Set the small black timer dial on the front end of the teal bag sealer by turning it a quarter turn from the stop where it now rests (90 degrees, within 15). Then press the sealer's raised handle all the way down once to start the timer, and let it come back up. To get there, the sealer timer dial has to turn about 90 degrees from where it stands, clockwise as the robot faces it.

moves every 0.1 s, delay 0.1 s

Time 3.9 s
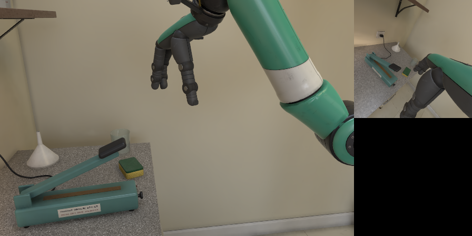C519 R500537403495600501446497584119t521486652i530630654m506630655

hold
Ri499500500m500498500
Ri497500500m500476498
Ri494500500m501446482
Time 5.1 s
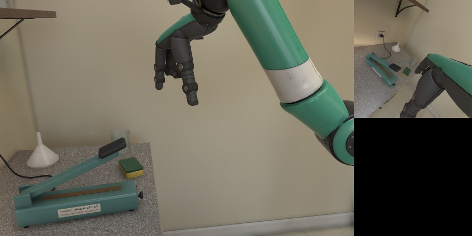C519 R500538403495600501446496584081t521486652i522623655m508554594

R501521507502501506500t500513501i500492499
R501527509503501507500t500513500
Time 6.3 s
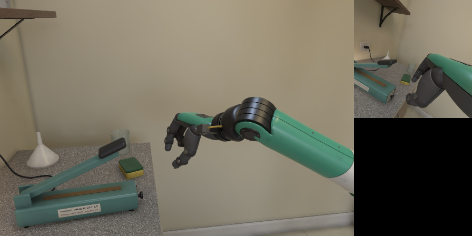C519 R498590422451584524466457584020t521529653i523586655m508554593

R495546512506502513500t499500500i500498500m500500499
R493543510506502512500t500501500i500499500m500500501
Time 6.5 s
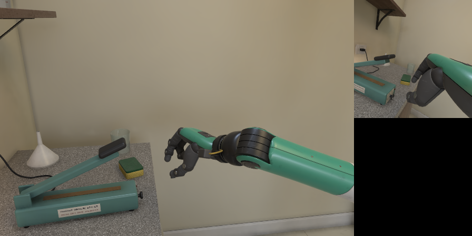C519 R497600425444578528473450582016t522531653i523581654m508554592

R491538507505502511500t500510498i501492498m500500499
R489532503504502510500t500502500i500501500m500500501
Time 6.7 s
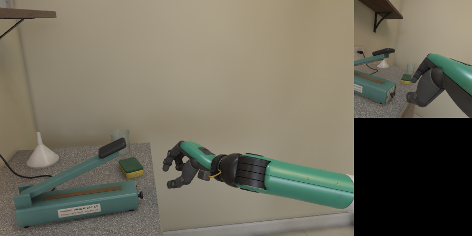C519 R495609427438572532478445581014t522533653i523580654m508554593

R489524501503501508500t500504499i500497499m500500499
R490519500503501506500t500496501i499506501m500500501
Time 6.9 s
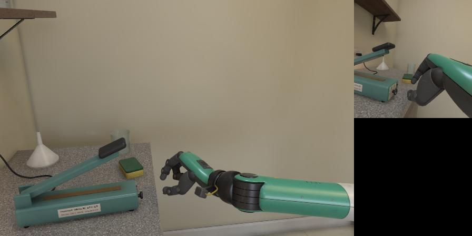C519 R493614427435568534482442580011t522536652i524579654m508554592

R493512500502501504500
hold
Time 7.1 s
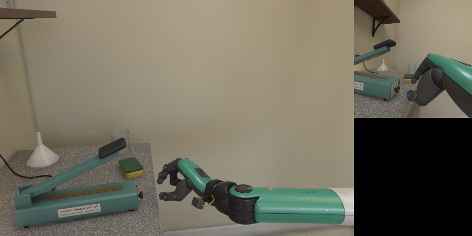C519 R491617427432564536485440578012t522535653i523581654m508554592

hold
hold
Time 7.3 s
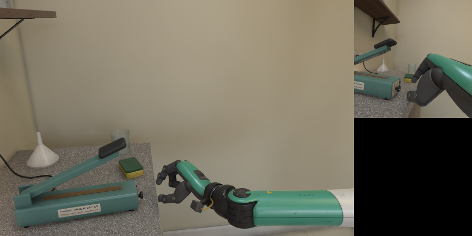C519 R490618427432563536485440578015t522533653i523583654m508554593

R499501500
R493504501504500501500
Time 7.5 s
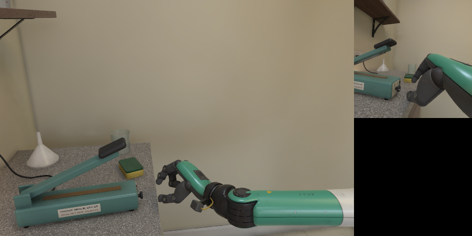C519 R490618427432564536485440578015t522533653i523583654m508554593

R486508501509500502500
R482511501511501503500
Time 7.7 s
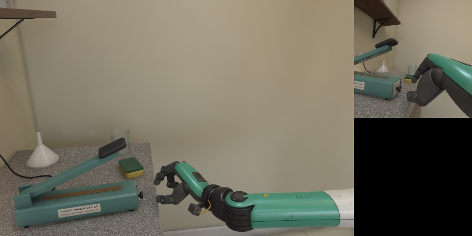C519 R488619428431561539486436576015t522533653i523583654m508554593

R480511502511500503500
R481509502507500502500
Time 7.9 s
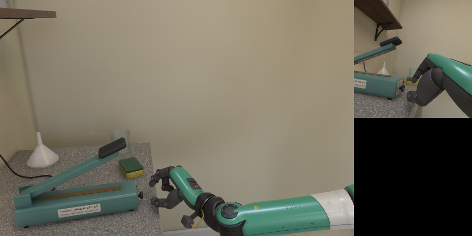C519 R484621428430556545488429570015t522533653i523583654m508554593

R483506502
R486504501
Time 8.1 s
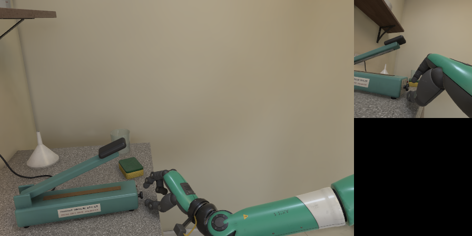C519 R479623429429552547489426566015t522533653i523583654m508554593

R490504501500500499500
R495502501
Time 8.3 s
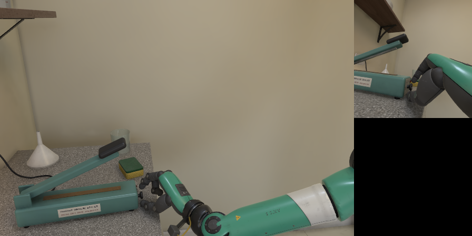C519 R477624429429553547489426567015t522533653i523583654m508554593

hold
R500500500
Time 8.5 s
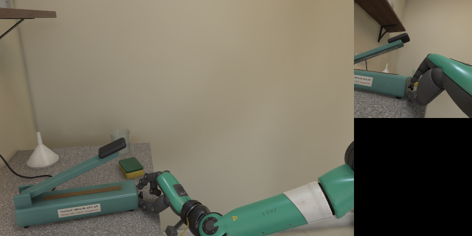C519 R476624429429553547489426566015t522533653i523583654m508554593

Rt500503500i500499500
Rt500505500i500496500
hold
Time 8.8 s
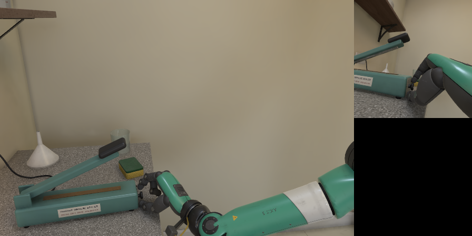C519 R476624429429553547489426566012t522535653i523582655m508554593

Rt500504500i501496500
Rt500503500i501496500
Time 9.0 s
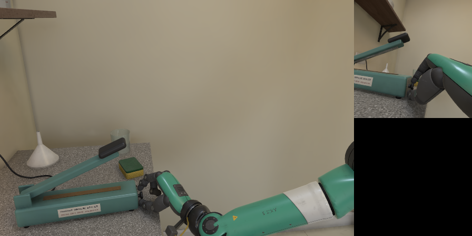C519 R476624429429553547489426566009t522537653i523580655m508554593

Rt499499500i500496500
Rt500498500i500496500
Rt500505499i500497499
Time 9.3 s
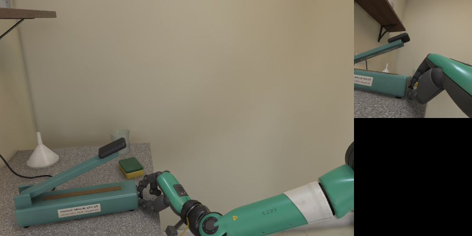C519 R476624429429553547489426566008t521537653i524577655m508554593

Rt501514496i502489496m500500496
Rt502522493i503481493
Rt502522493i504479493m500500496
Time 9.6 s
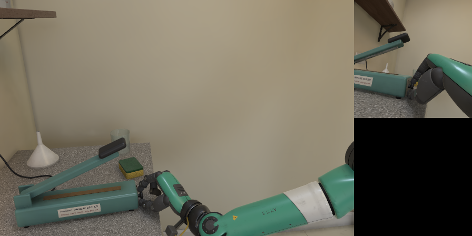C519 R476624429430553547489426567006t522539653i524576654m508554592

Rm500500496
Rm500500496
